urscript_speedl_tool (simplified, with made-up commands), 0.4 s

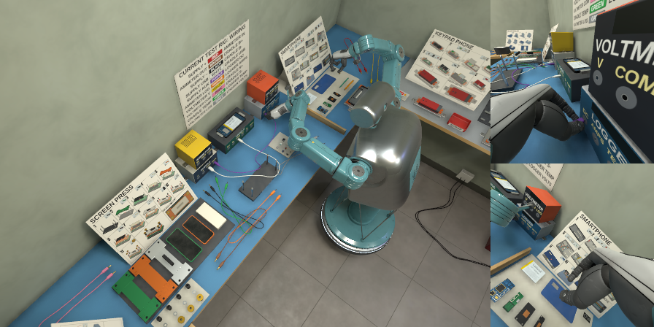R 476 1254 1379, -2 100 -3, -83 0 56, 11, tips 15 28 124, 15 65 125, 6 44 75. L 113 1433 1218, -50 76 41, 64 0 77, 0, tips 19 -36 124, 16 -56 126, 7 -45 63. Base. Camera 1474, -1 85 53, 100 1 0

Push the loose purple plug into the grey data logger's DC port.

right: speedl(in_tool([0.000, 0.000, 0.000, 0.00, 0.00, 0.00]), a=5)
right: rq_move(225)
right: set_thumb([0.000, 0.000, 0.000])
right: set_index([0.000, 0.000, 0.000])
right: set_middle([0.000, 0.000, 0.000])
left: speedl(in_tool([-0.018, -0.001, -0.014, 0.00, 0.00, 0.00]), a=5)
left: rq_move(255)
left: set_thumb([-0.003, 0.005, 0.003])
left: set_index([0.000, 0.000, 0.003])
left: set_middle([0.000, 0.000, 0.000])
set_base([0.000, 0.000, 0.000])
